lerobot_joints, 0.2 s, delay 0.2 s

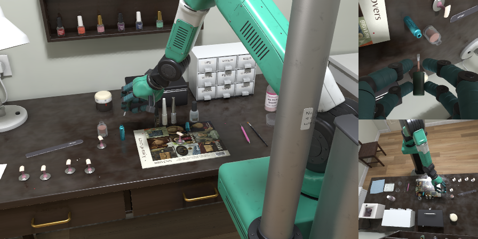R joints -26 45 110 -30 -21 -32, 609 318 873, 53 45 -72, -15 88 45, 12, tips 18 -14 146, 18 14 146, -18 15 147, -18 -15 147. Torso joints 774. Camera -458 405 1459, 83 -19 -52, -23 -97 -1
{"j1.pos": -26.2, "j2.pos": 45.3, "j3.pos": 109.6, "j4.pos": -29.7, "j5.pos": -20.6, "j6.pos": -32.4, "grip.pos": 9, "thumb_x.pos": 18.4, "thumb_y.pos": -14.0, "thumb_z.pos": 146.2, "index_x.pos": 18.4, "index_y.pos": 13.7, "index_z.pos": 146.3, "middle_x.pos": -18.4, "middle_y.pos": 14.9, "middle_z.pos": 146.7, "ring_x.pos": -18.4, "ring_y.pos": -14.7, "ring_z.pos": 147.0, "t1.pos": 774.2}

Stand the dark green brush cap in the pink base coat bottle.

{"j1.pos": -31.7, "j2.pos": 49.8, "j3.pos": 98.1, "j4.pos": -35.7, "j5.pos": -13.7, "j6.pos": -59.3, "grip.pos": 9, "thumb_x.pos": 18.4, "thumb_y.pos": -14.2, "thumb_z.pos": 146.2, "index_x.pos": 18.4, "index_y.pos": 13.8, "index_z.pos": 146.1, "middle_x.pos": -18.4, "middle_y.pos": 9.9, "middle_z.pos": 144.7, "ring_x.pos": -18.4, "ring_y.pos": -9.9, "ring_z.pos": 145.7, "t1.pos": 774.2}
